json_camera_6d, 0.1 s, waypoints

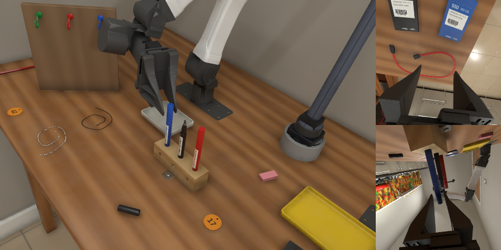R -42 -34 657, 43 70 -57, 89 -22 41, 26. L 195 267 354, -15 79 60, 66 53 -53, 75. Camera 519, 10 -78 -62
{"right": {"position": [-0.042, -0.034, 0.657], "rotation": [-0.163, 0.680, 0.715, 0.888, -0.215, 0.407], "gripper": 0.026}, "left": {"position": [0.195, 0.267, 0.354], "rotation": [0.739, -0.313, 0.596, 0.656, 0.534, -0.533], "gripper": 0.075}}

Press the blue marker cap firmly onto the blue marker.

{"right": {"position": [-0.052, -0.080, 0.652], "rotation": [-0.178, 0.694, 0.698, 0.939, -0.094, 0.332], "gripper": 0.026}, "left": {"position": [0.195, 0.267, 0.354], "rotation": [0.739, -0.312, 0.596, 0.656, 0.534, -0.533], "gripper": 0.075}}
